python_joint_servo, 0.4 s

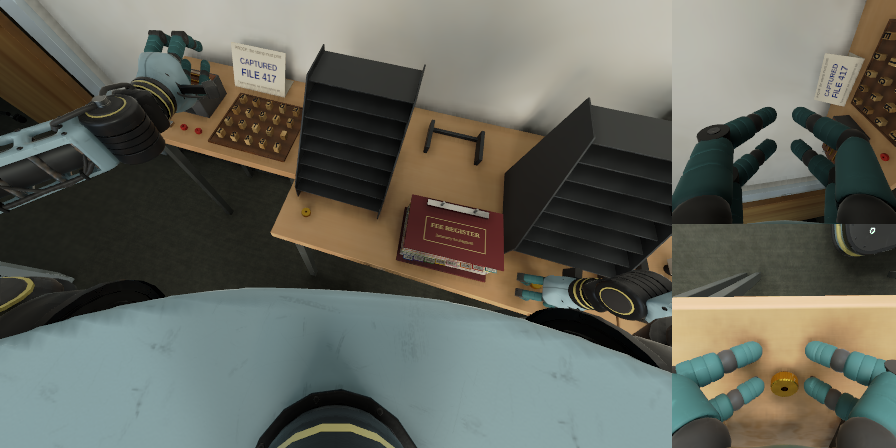R joints 60 111 -114 119 63 -33 -55, 216 -484 -3, 13 -3 -99, 25 97 0, 32, tips 19 -24 109, 19 24 109, -19 25 110, -19 -26 110. L joints 44 86 -55 135 -2 -48 90, 550 301 333, 98 0 -17, -17 0 -98, 13, tips 19 15 131, 19 -15 131, -19 -15 131, -19 15 131. Torso joints 700. Base. Head 4 67. Camera 110 3 616, 39 3 -92, 6 -100 0
right.servo_j([1.047, 1.944, -1.993, 2.085, 1.094, -0.577, -0.961])
right.gripper.move(0.032)
right.move_thumb(0.019, -0.024, 0.109)
right.move_index(0.019, 0.024, 0.109)
right.move_middle(-0.019, 0.025, 0.110)
right.move_ring(-0.019, -0.026, 0.110)
left.servo_j([0.761, 1.503, -0.964, 2.356, -0.043, -0.843, 1.565])
left.gripper.move(0.013)
left.move_thumb(0.019, 0.015, 0.131)
left.move_index(0.019, -0.015, 0.131)
left.move_middle(-0.019, -0.015, 0.131)
left.move_ring(-0.019, 0.015, 0.131)
torso.move(0.700)
base.move(0.000, 0.000, 0.000)
head.move(0.063, 1.166)

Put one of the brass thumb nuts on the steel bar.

right.servo_j([1.039, 1.947, -1.891, 2.086, 1.236, -0.709, -1.058])
right.move_index(0.019, 0.024, 0.110)
right.move_middle(-0.019, 0.025, 0.109)
right.move_ring(-0.019, -0.025, 0.110)
left.servo_j([0.761, 1.502, -0.964, 2.355, -0.043, -0.843, 1.563])
left.move_thumb(0.019, 0.014, 0.131)
left.move_index(0.019, -0.014, 0.130)
left.move_ring(-0.019, 0.014, 0.131)
